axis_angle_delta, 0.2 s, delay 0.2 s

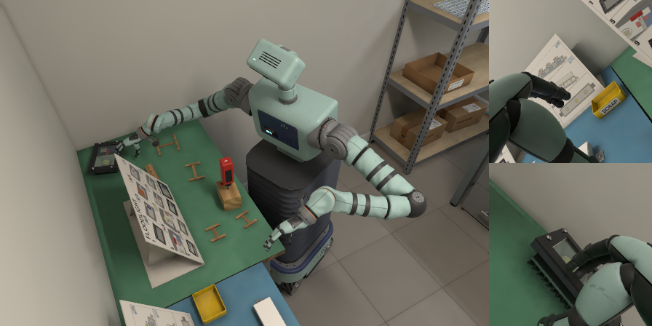R 482 -556 51, 29 -18 -94, 80 -49 34, 58, tips 13 4 104, 17 75 105, 3 75 105. L 463 266 149, 43 -12 -89, -86 23 -45, 81, tips 13 10 103, 18 -89 104, 3 -89 105. Base. Camera 985 637 1165, -51 -48 -71, -66 75 -4

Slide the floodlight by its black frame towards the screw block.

right position: 3.5 -0.3 -0.1; rotation: 0.02 0.02 -1.00 8.9; gripper: 5.8; thumb: 0.0 0.0 0.0; index: 0.1 0.0 0.0; middle: 0.0 0.0 0.0
left position: 0.0 0.0 0.0; thumb: 0.0 0.0 0.0
base: 0.0 0.0 0.0
